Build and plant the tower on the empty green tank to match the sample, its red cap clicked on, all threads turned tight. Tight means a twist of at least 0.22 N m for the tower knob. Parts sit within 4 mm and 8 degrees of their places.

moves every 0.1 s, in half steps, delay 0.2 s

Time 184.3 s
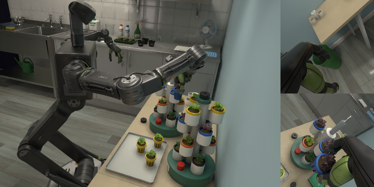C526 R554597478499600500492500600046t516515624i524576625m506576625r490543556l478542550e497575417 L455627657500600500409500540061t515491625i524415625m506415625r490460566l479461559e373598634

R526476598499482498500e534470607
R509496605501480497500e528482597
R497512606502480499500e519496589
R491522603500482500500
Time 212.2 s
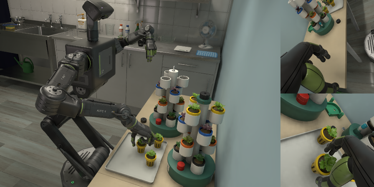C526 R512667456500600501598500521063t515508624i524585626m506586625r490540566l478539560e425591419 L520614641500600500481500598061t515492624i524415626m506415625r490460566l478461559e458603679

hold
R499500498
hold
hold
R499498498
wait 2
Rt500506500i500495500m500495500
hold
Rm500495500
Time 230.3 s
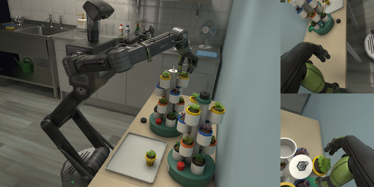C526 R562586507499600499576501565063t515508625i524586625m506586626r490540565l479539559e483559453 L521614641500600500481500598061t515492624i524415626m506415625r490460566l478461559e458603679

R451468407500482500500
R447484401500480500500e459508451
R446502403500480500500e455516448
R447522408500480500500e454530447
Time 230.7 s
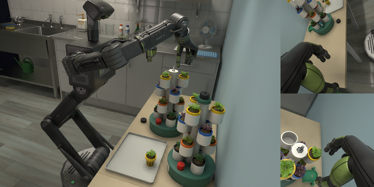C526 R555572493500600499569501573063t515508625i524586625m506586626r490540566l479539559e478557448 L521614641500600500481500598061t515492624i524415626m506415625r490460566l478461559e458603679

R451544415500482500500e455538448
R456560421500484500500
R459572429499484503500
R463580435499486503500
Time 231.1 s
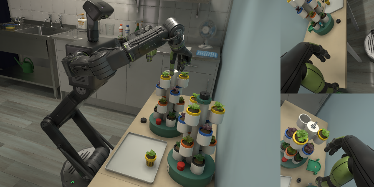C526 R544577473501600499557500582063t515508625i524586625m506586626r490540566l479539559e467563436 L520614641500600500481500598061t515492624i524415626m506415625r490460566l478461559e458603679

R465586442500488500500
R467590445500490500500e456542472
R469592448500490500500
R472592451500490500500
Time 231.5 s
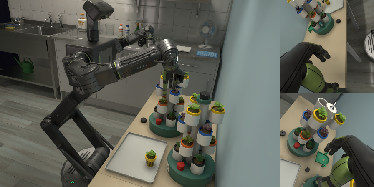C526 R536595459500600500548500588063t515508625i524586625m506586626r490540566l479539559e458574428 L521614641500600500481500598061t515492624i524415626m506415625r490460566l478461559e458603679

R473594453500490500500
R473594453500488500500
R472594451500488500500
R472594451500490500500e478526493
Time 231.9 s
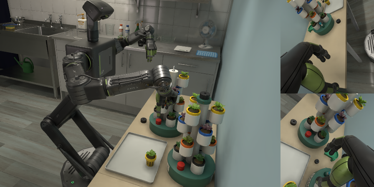C526 R530615448500600500541500591063t515508625i524586625m506586626r490540566l479539559e450583423 L520614641500600500481500598061t515492624i524415626m506415625r490460566l478461559e458604679

R473596458500492500500
R478600464500492500500
R485596474
R491584487498498501500
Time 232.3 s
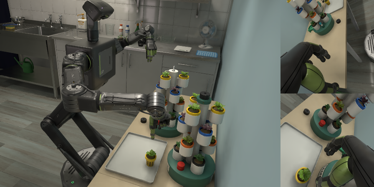C526 R524636438500600500534499594063t515508625i524586625m506586626r490540566l479539559e445590422 L520614640500600500481500598061t515492624i524415626m506415625r490460566l478461559e458604679

R496558498
R498526501
hold
hold
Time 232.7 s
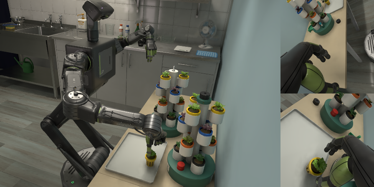C526 R522655435499600500531500595063t515508625i524586625m506586626r490540566l479539559e446597423 L520614640500600500481500598061t515492624i524415626m506415625r490460566l478461559e458604679

hold
hold
R501514502
R501528504
R501532504
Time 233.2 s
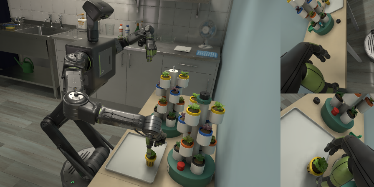C526 R522656435500600500531500595063t515508625i524586625m506586626r490540566l479539559e446597423 L520614641500600500481500598061t515492624i524415626m506415625r490460566l478461559e458604679

R501528502
R498528501502498499500
R497524499e507506503
R499514498500500500500
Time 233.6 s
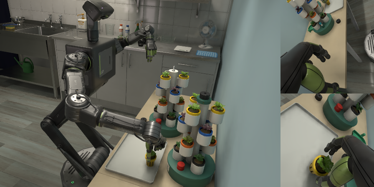C526 R522663436500600500531500595063t515508625i524586625m506586626r490540566l479539559e447600424 L520614641500600500481500598061t515492624i524415626m506415625r490460566l478461559e458604679

hold
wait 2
Rt500504500i499495500m500495500
hold
Rt500504500i500495500m500495500
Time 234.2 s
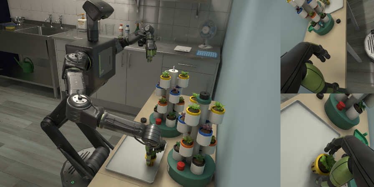C526 R522665436500600500531500595063t515508625i524586625m506586626r490540566l479539559e447601424 L520614641500600500481500598061t515492624i524415626m506415625r490460566l478461559e458603679

Rt500504500i500495500m500495500
Rt500504500i500495500m500495500
Rt500504500i500495500m500494500
Rt500499500i500498500m500494500
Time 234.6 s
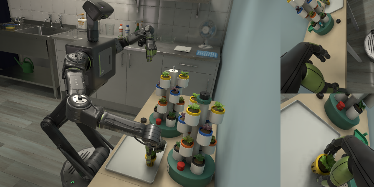C526 R522665436500600500531500595053t515512625i524580625m506580626r490540566l479539559e447601424 L520614641500600500481500598061t515492624i524415626m506415625r490460566l478461559e458603679

Rt500501500m500499500
Rt500506500i500498500m500499499r500500499
Rt501512499i500496500m500497499r500500497l500500498
Rt501513498i499495499m500495498l501500497
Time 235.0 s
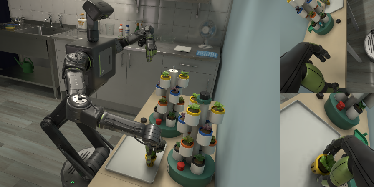C526 R522665436500600500531500595049t515512625i524576626m506576626r490540566l479539559e447601424 L520614641500600500481500598061t515492624i524415626m506415625r490460566l478461559e458603679

Ri499494499r500500497
Rt501512498i499492498m500492498r500500497l501501497
Rr500500497
Ri500492499m500493499r500500497l500500498
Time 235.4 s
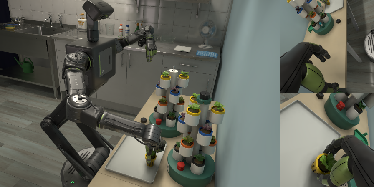C526 R522665436500600500531500595046t515515624i524576625m506576625r490540562l479539557e447601424 L520614641500600500481500598061t515492624i524415626m506415625r490460566l478461559e458603679

Ri500493500r500501497l500500498
hold
Rt500513499r500501498l500501498
R499484498
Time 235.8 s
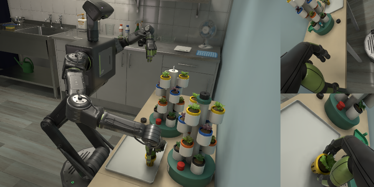C526 R522665436500600500531500595046t515514624i524575626m507575625r490540559l479540554e447601424 L520614641500600500481500598061t515492624i524415626m506415625r490460566l478461559e458603679

R498458494
R498430494r500501499l500501499
R498408501500502500500
R494398516500506500500e482458488
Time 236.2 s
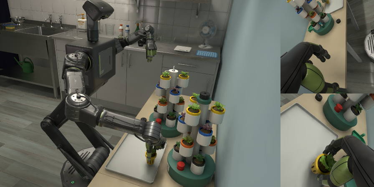C526 R522660435500600500531500595046t515514624i524575626m507575626r490541557l478540552e447600424 L520614640500600500481500598061t515492624i524415626m506415625r490460566l478461559e458603679

R487398531500510500500t502514498r499501499l500501499
R481402547500512500500
R480408555500516500500
R479410558502518499500
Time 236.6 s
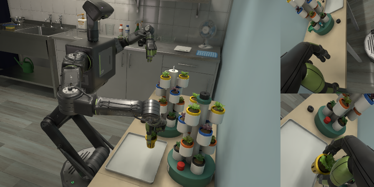C526 R520638440500600500536500593046t515514624i524575626m507575626r490542556l478542551e442592421 L520614640500600500481500598061t515492624i524415626m506415625r490460566l478461559e458603679

R477412559502518499500
R477412559501516502500e482470498
R477414559501516502500e490466500
R479412558502518499500
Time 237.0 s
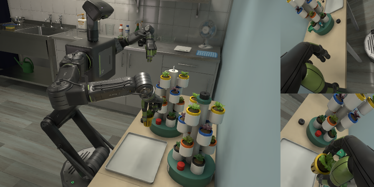C526 R516619453500600500548500588046t515514624i524575626m507574625r490542556l478542551e435586419 L520614641500600500481500598061t515492624i524415626m506415625r490460566l478461559e458603679

R477414559503518501500
R478412561503518501500
R482414563501518502500
R488416564500520500500
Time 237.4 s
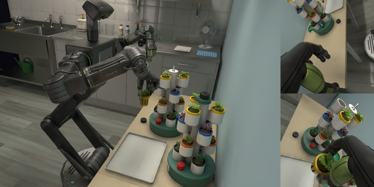C526 R511600466500600500559500581045t515514624i524575626m507574625r490542556l478542551e433579419 L520614641500600500481500598061t515492624i524415626m506415625r490460566l478461559e458603679

R493418568500522500500e532450515
R505424574503524501500e541442521
R515430579503526501500
R531442581503528501500
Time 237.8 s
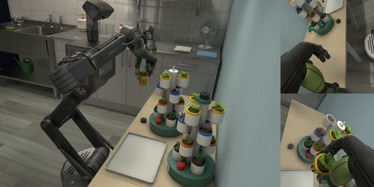C526 R509582480500600499571500571045t515514624i524575626m507574625r490542556l478542551e439570421 L520614641500600500481500598061t515492624i524415626m506415625r490460566l478461559e458603679

R545456583503530501500
R558474581502530499500
R569488576502530499500e568448560
R576500572500530500500e567454566
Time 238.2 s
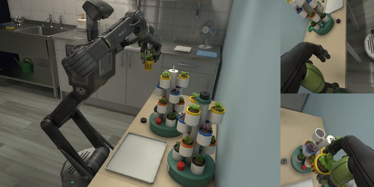C526 R517571499500600500584500554045t515514624i524575626m507574625r490542556l478542551e452557429 L520614641500600500481500598061t515492624i524415626m506415625r490460566l478461559e458603679

R579506570500530500500e567464570
R579512570502528499500e565472574
R578516568502528499500e561478579
R563528554502524499500e551490567
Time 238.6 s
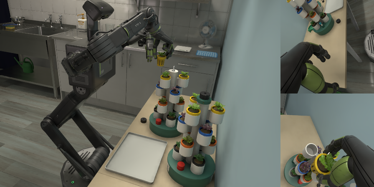C526 R534571515499600500594501533045t515514624i524575626m507574625r490542556l478542551e468548444 L520614641500600500481500598061t515492624i524415626m506415625r490460566l478461559e458603679

R540544533502516499500i498492498r500501500e533506538
R519542514502508499500e520512515
R506522501
hold
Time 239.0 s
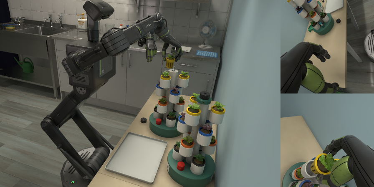C526 R546579525500600500598500518045t515514624i524575626m507574625r490543556l478542551e478545457 L521614641500600500481500598061t515492624i524415626m506415625r490460566l478461559e458604679

hold
hold
hold
hold
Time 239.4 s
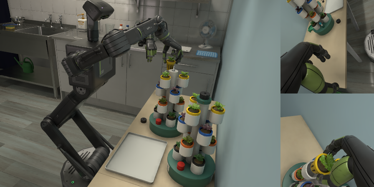C526 R546580525500600500598500518046t515514624i524575625m506574625r490543556l478542551e479546457 L520614641500600500481500598061t515492624i524415626m506415625r490460566l478461559e458603679

R496498498
hold
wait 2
R497510495
R494524492
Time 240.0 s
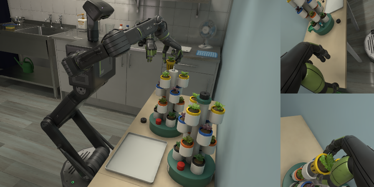C526 R546580526500600500598500518046t515514624i524575625m506574625r490543556l478542551e479546457 L520614641500600500481500598061t515492624i524415626m506415625r490460566l478461559e458603679

R495532493
R498530497
R497528499501500502500
R496528498t500513499i499493499m500495499
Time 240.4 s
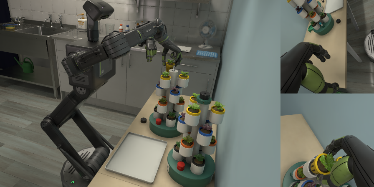C526 R546585525500600500598500518046t515514624i524575625m506574625r490543556l478542551e480548456 L520614641500600500481500598061t515492624i524415626m506415625r490460566l478461559e458603679

R496528498
R494526499
R496514498
hold
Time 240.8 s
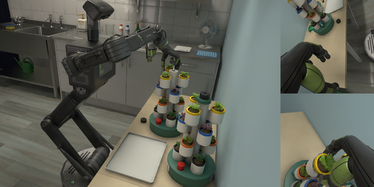C526 R546592525499600500598501518046t515514625i524575625m506574626r490543556l478542551e480551454 L521614641500600500481500598061t515492624i524415626m506415625r490460566l478461559e458603679

R497504499
hold
R499504498
R501504497
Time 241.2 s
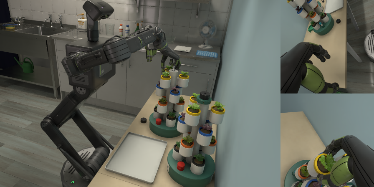C526 R545593525500600501598500518046t515514625i523575625m506574625r490543556l478542551e481552454 L520614641500600500481500598061t515492624i524415626m506415625r490460566l478461559e458603679

R502504499
R502504499
Re501494504
hold
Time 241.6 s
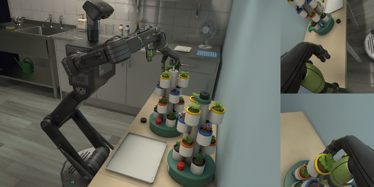C526 R546593525500600501598500518046t515514625i523575625m506574625r490543556l478542551e481552454 L520614641500600500481500598061t515492624i524415626m506415625r490460566l478461559e458603679

hold
hold
hold
hold
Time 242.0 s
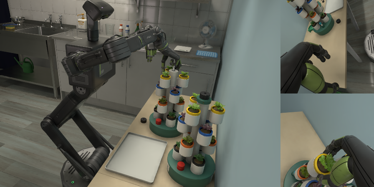C526 R546593525500600500598500518046t515514625i523575625m506574625r490543556l478542551e481551454 L520614641500600500481500598061t515492624i524415626m506415625r490460566l478461559e458603679

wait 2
Rt500508499i500496499m500498500
Rt500501500i500499500m500499500
Rt500498500i500502500m500502500
Rt500497500i500504500m500504500
Rt500493500i500509500m500510500r500499501l500499501
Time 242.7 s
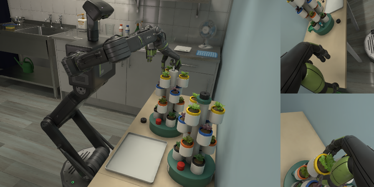C526 R546593525500600501598500518046t515513625i524575625m506574625r490543556l478542551e481551454 L520614641500600500481500598061t515492624i524415626m506415625r490460566l478461559e458603679

Ri500509500m500510500r500500503
Rt500498500i500506500m500507500r500499504l500499504
Ri500502500r500498507l501498506
hold
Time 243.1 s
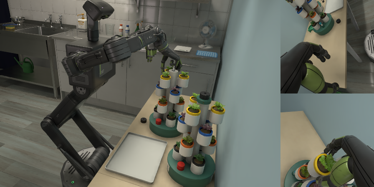C526 R546594525499600500598501518061t515507625i524584625m506583625r490542557l478541552e481552454 L521614641500600500481500598061t515492624i524415626m506415625r490460566l478461559e458603679

Rr500499504l501500503
R499488498r500500502l501500502
R499462498r500500502
R495436493
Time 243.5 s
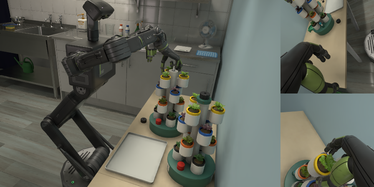C526 R546594525499600500598501518063t515508625i524586625m506585625r490540564l478540557e481552454 L520614641500600500481500598061t515492624i524415626m506415625r490460566l478461559e458603679

R485416486499498498500l500500501
R471416469499496498500
R450436447500492500500e453484459
R434462431500490500500e439498440
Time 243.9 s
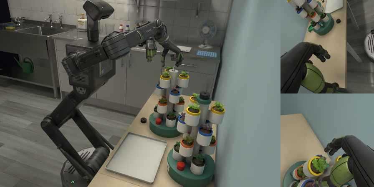C526 R545582524500600500598500519063t515508625i524586625m506585625r490540566l479539559e479547455 L521614641500600500481500598061t515492624i524415626m506415625r490460566l478461559e458603679

R425480425500490500500e434512431
R422488425500490500500e432520432
R424492424500488500500e428524438
R425494425498488501500
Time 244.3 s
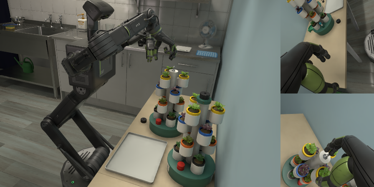C526 R532572511500600500597500525063t515508625i524586625m506586625r490540566l479539559e466547443 L520614641500600500481500598061t515492624i524415626m506415625r490460566l478461559e458604679

R425496425498488501500
R424502424498488501500
R424508424498488501500
R425514423499490503500
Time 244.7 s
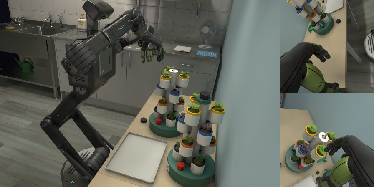C526 R515571495500600500594500534063t515508625i524586625m506586625r490540566l479539559e449553430 L520614641500600500481500598061t515492624i524415626m506415625r490460566l478461559e458604679

R427520424501490502500
R428526426500490500500e403550479
R429530428498490501500
R428534430498490501500
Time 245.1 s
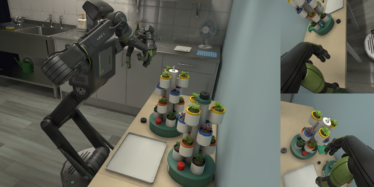C526 R499574479500600501591499542063t515508625i524586625m506586625r490540566l479539559e431565421 L520614641500600500481500598061t515492624i524415626m506415625r490460566l478461559e458604679

R432542432498488501500
R434548431498490501500
R435550433499490503500
R436552435499490503500
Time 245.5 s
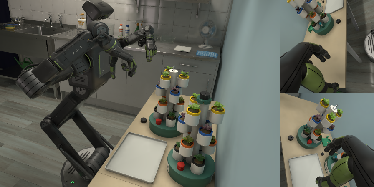C526 R483582464501600500587499550063t515508625i524586625m506586625r490540566l479539559e409577420 L520614641500600500481500598061t515492624i524415626m506415625r490460566l478461559e458604679

R437556436498490501500
R438558438498490501500
R438556438498490501500e437540538
R438556438498490501500
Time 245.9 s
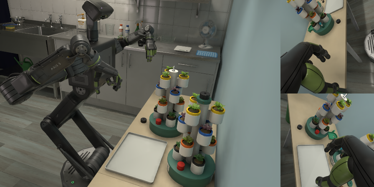C526 R468594450500600501583499556063t515508625i524586625m506586625r490540566l479539559e389588426 L520614641500600500481500598061t515492624i524415626m506415625r490460566l478461559e458604679

R440556437498490501500
R442552440499492503500
R451544449499492503500
R465532463498494501500
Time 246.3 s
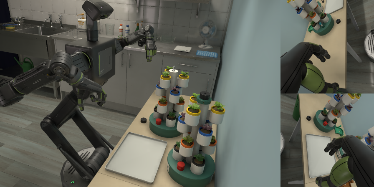C526 R454607437501600500578499562063t515508625i524586625m506586625r490540566l479539559e375595435 L520614641500600500481500598061t515492624i524415626m506415625r490460566l478461559e458603679

R485516481
hold
hold
hold
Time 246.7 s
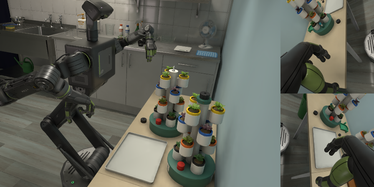C526 R446614429501600500576499565063t515508625i524586625m506586625r490540566l479539559e371597440 L520614640500600500481500598061t515492624i524415626m506415625r490460566l478461559e458603679

hold
R504498499
R507498500
hold
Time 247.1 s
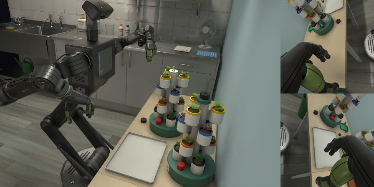C526 R446614429500600500576500565063t515508625i524586625m506586625r490540566l479539559e371597440 L520614641500600500481500598061t515492624i524415626m506415625r490460566l478461559e458603679

hold
R502500499
hold
B500498502
B498491512
B496479527
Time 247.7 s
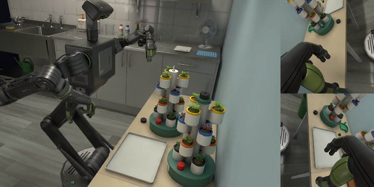C526 R447614429500600500576500565063t515508625i524586625m506586625r490540566l479539559e371597439 L520614641500600500481500598061t515492624i524415626m506415625r490460566l478461559e458603679

B494467542
B493457554
B493450564
B492446569
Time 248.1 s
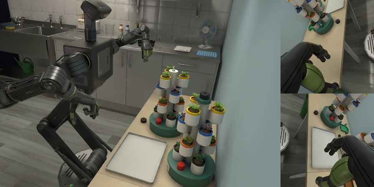C526 R452613424500600500571500571063t515508625i524586625m506586625r490540566l479539559e375597428 L510615641500600499474501597061t515492624i524415626m506415625r490460566l478461559e445603673

B492446569
B493448566
B494453560
B494462550
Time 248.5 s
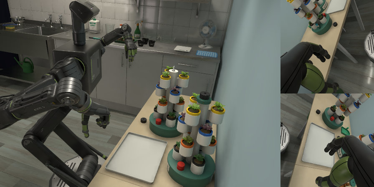C526 R467614409500600500555500583063t515508625i524586625m506586625r490540566l479539559e392597398 L480614632500600500455500589061t515492624i524415626m506415625r490460566l478461559e411603653

B495472537
B497484521
hold
hold
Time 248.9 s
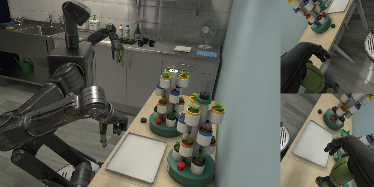C526 R482614399500600501541499591063t515508625i524586625m506586625r490540566l479539559e409597378 L460614622500600500442500581061t515492624i524415626m506415625r490460566l478461559e388603632

hold
hold
hold
hold
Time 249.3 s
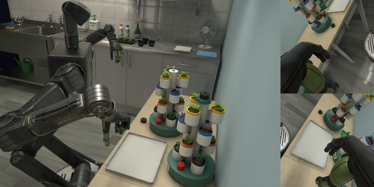C526 R483614401500600500540500592063t515508625i524586625m506586625r490540566l479539559e410597377 L459615624500600499441500581061t515492624i524415626m506415625r490460566l478461559e386603631

hold
hold
hold
R529514492500514500500t500498500i500502500m500502500
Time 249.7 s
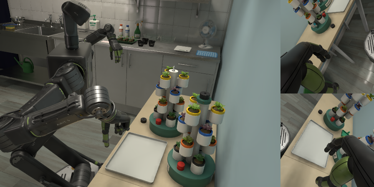C526 R483614400500600500540500591063t515508625i524586625m506586625r490540566l479539559e410597377 L458614622500600500441500581061t515492624i524415626m506415625r490460566l478461559e386603631

R558528482500526500500
R571534476500532500500
R574536476500534500500
R572536478499536498500
